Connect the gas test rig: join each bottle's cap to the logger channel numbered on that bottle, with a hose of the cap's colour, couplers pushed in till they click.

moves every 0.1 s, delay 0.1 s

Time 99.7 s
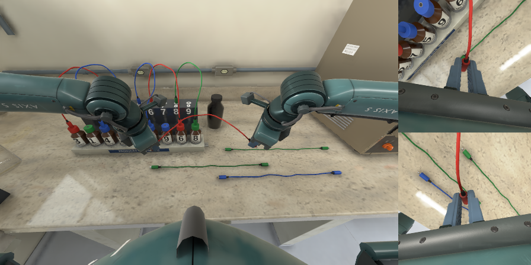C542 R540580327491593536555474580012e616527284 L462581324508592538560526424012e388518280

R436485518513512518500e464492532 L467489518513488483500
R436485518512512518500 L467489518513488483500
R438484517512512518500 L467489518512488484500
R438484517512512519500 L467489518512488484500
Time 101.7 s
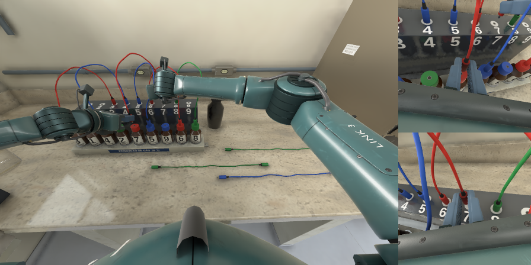C542 R461565384467550580593500537012e548534312 L434577356527550582595500469012e369537255

hold
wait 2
R501501501
hold
R501500501
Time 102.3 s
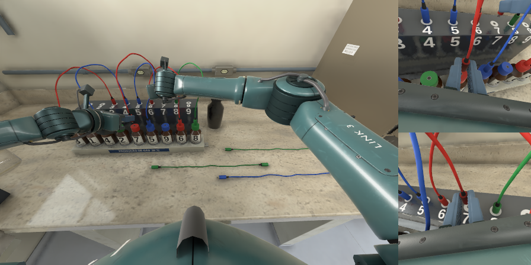C542 R461566385468550580593500537012e548535312 L434577356527550582595500468012e369537255

hold
hold
R500502499 L500502501
R500505499 L500505501501500500500
R500508500500500501500 L500506501
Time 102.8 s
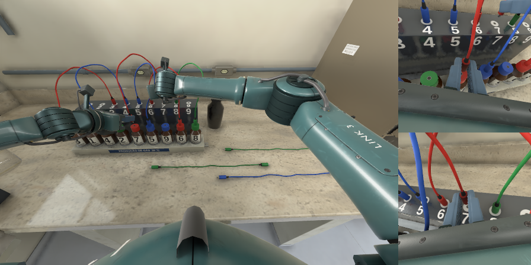C542 R461566385468550580593500537012e548535312 L434577356527550582595500469012e369537256

R499507500 L500507500
R499506500 L500506500
R499505500 L500505500
R500505500 L500505500
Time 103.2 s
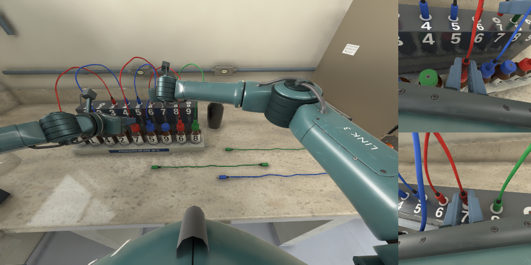C542 R461569385467550580593501537012e548537312 L434580356527549583595500468012e369538256

R500506500 L500506500
R500507500499500500500 L500506500500500501500
R500508501498500500500 L499508500499500501500
R500511501497500499500 L499511501497500500500
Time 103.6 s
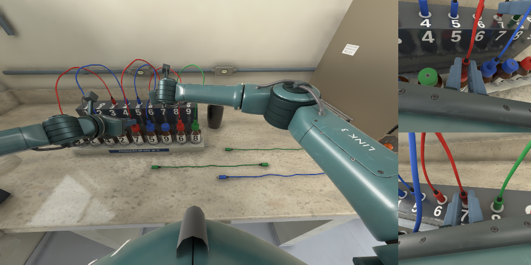C542 R461571385467550580593501537012e548538313 L434581356527549583595501468012e369539256

R499515501 L499514501496499500500
R499519501496500498500 L499518501495499501500
R499522502 L499521501
R499526502495500498500 L499525502494500501500
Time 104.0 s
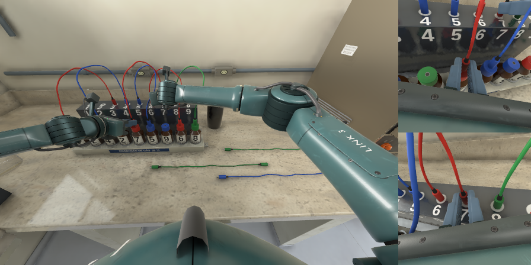C541 R461572386467550580593501537012e547539314 L433582357527549583595501469012e369540258

R499526502495500498500 L499528502
R499527502
hold
L499524502
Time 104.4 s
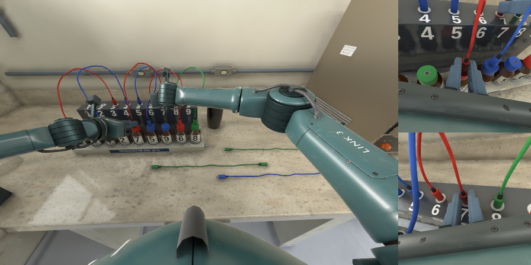C541 R461573387467549581593501537012e547540314 L433584358527549583595501469012e369541259

hold
R499526502 L499523502
R499520502 L499517502494500500500
R499513501495500498500 L499511501495500500500e502495503
R500507501497500499500 L499506501497500500500
R500501500499500500500 L500501501500500500500
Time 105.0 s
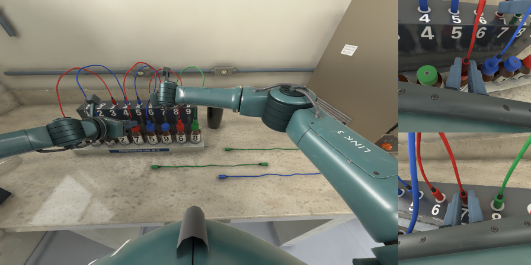C541 R461573386467550580593501538012e547540314 L433583357527549583595501468012e369540258

R500499500 L500498501
R500497500500500500500 L500497501
L500496501
hold
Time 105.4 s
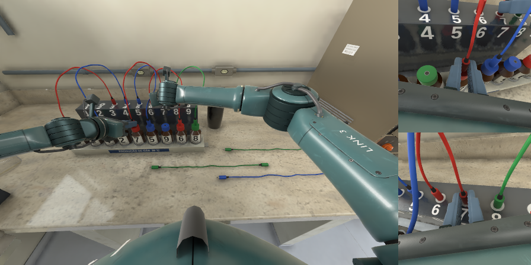C542 R461573385467550580593501538012e548539312 L434583356527550582595501468012e369540256

hold
R500497500501500500511 L500496501501500500511
hold
L500498500
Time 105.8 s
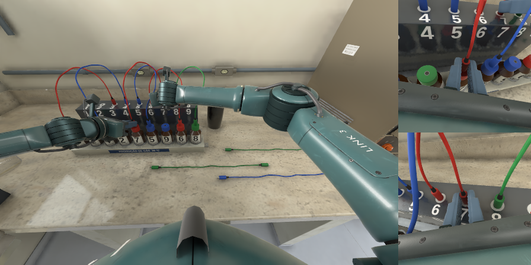C542 R461573385467551580593501538013e548539312 L434583356527550582595501468015e369539256

hold
R501502500 L499501499
R501500498 L499499498
R502497495 L499496495
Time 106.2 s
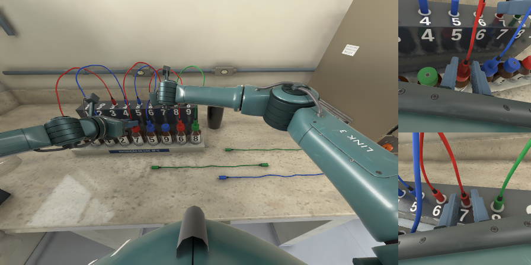C542 R461572385467550580593501538023e548539313 L434583356527549583595501468023e369539256

R504493491 L497493491
R507489483499500500500 L496489487
R511487473499500499500 L495485484500500501500
R516488462499499498500e525483499 L494483483499501502500
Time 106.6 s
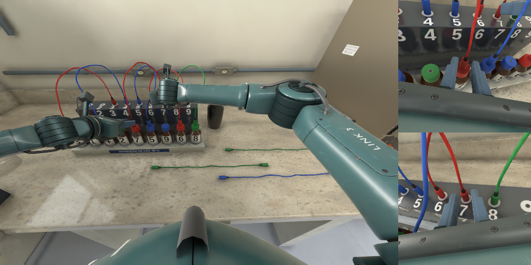C542 R463569381467550580593501538023e552537313 L433580353527549583595501468023e368539252

R520491451498498497500 L495484484498502503500
R524494445497497496500 L496485485497503504500
R526496442497497495500 L497486485496503504500
R531499447495495492500 L503490485495505507500
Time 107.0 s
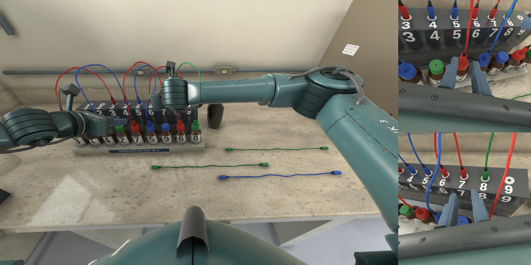C542 R471564362467553578592498540023e563530312 L430572346527553581594504466023e366539245

R538504457492493488500e534485491 L511495485492507510500
R547508468490490484500e541485487 L521501485489510514500
R555513478487487481500e546488483 L529506485487512518500e510478533
R560515483485486479500e547491479 L533509485485514520500e516471543
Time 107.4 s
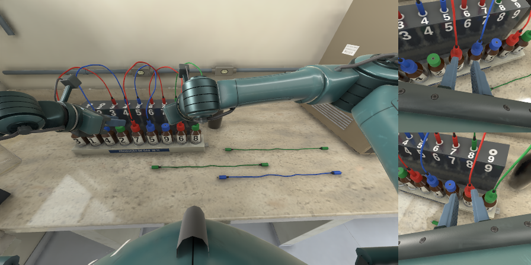C542 R484565344468563571587490548023e578525309 L433569340527563573590510458023e367536247

R562515485485485478500 L534510485484514521500
R562514485485485477500 L534510484484514520500
R563514485485485477500 L534509484484514520500
R564514486485485477500 L533508484484514520500
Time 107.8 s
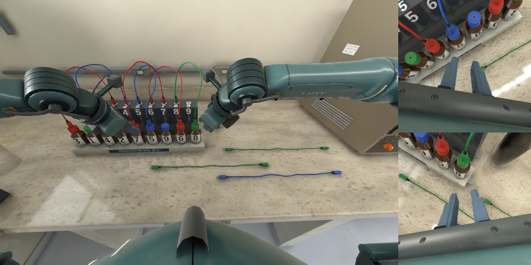C542 R508570337477583551571478567023e597522299 L447573334518583552575523437023e376523266

R564513486485485478500 L532508484484514520500
R562513486485485478500e522500481 L531509485485514520500e550477541
R559514487486486479500e518501483 L530511486486513519500e552482537
R555517489487488481500e516504486 L527515487487512517500e551490532
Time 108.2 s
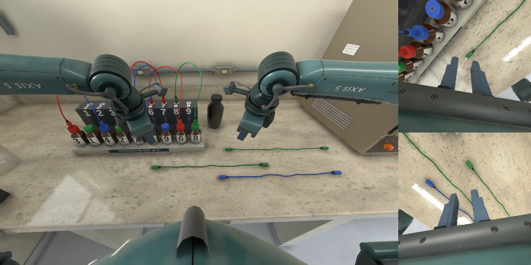C542 R538576330500596527542475587023e609523291 L463577326497596526549524416023e394513285

R549521491489489483500 L524520489488511515500
R545524492490490485500 L522523490490510513500
R542525491491491486500 L521525490490509512500
R542525491491491486500 L521525490490508513500
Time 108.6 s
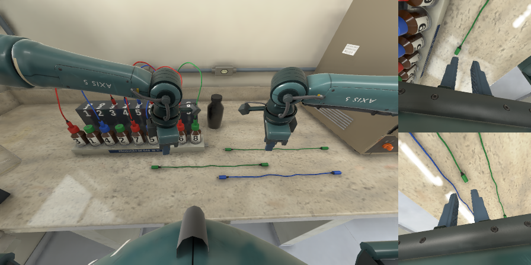C542 R560585325521597513521482596023e615526285 L473584321477597511529518406023e415511297

R541525492491491486500 L520525491491509513500
R540525493492491486500 L520524492491509512500
R538523493492491487500e506505493 L519522492491508511500
R532519494493493489500e504504495 L516519493493507509500
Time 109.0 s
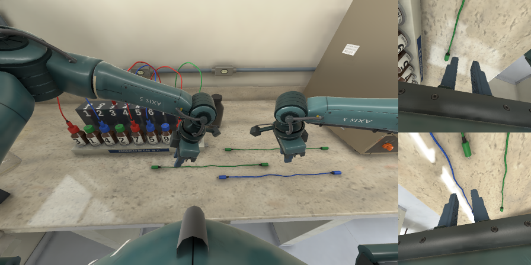C542 R577596322539592505505492600023e619531281 L482595317460592502514508401023e434517305

R523513497496495493500 L512514495495505507500
R513508498498497496500 L506508497497503504500
R505503499499499498500
L500500500
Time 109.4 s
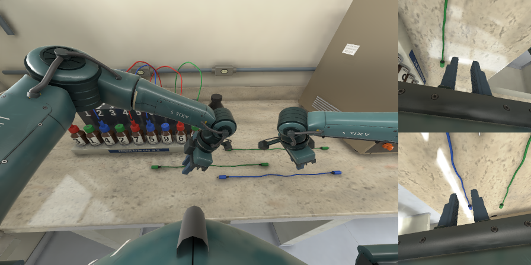C542 R588602320549587503496499600023e621533279 L487601315450587497506500400023e446523307

hold
hold
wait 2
R499499500
hold
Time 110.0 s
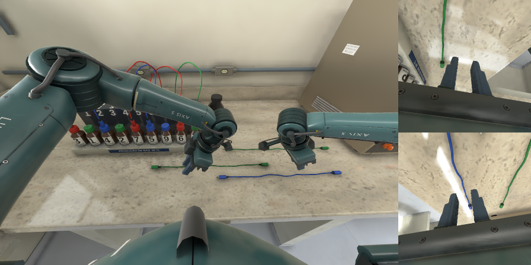C542 R588602320550587502496500600023e621533279 L488601315451587497506500400023e446523307

hold
hold
B500498500
B500494500
R500500500 B500488500
